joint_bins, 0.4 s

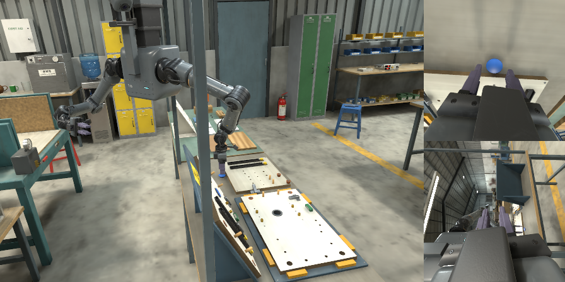R joints 7 44 -19 111 -56 34 110, 380 -84 367, 0 100 0, 20 0 -98, 24. L joints -25 73 -98 111 40 -32 20, -138 376 41, 0 0 -100, -75 -66 0, 56. Torso joints 612. Base. Camera 1062 1237 821, -73 -57 -37, -60 80 -4

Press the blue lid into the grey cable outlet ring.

128 128 128 128 128 128 128 64 131 119 132 113 118 130 138 151 128 128 128 128
